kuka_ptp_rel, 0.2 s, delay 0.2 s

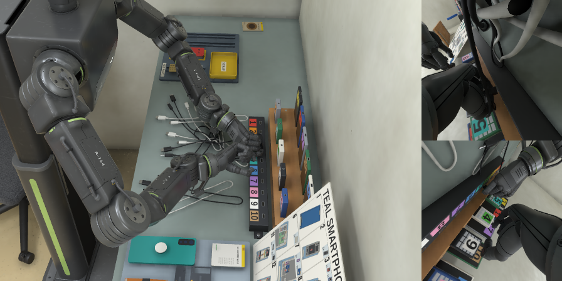R joints 48 43 -96 108 -56 -45 29, 521 -76 107, 98 -11 -14, 11 99 0, 14, tips 14 21 90, 14 58 91, 5 36 63, -9 33 55, -18 32 50. L joints 31 35 -73 96 -43 -26 13, 541 56 41, 93 10 -34, -11 99 1, 0, tips 9 -32 89, 15 -53 93, 5 -37 53, -9 -36 47, -18 -35 43. Torso joints 795. Base. Camera 492 -991 1109, -7 70 -71, 99 11 0

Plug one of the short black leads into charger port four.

R: GRIP(13.9)
L: PTP_REL {A1 -0.15, A2 0.18, A3 0.18, A4 0.03, A5 -0.20, A6 0.20, A7 0.16}
L: GRIP(0.0)
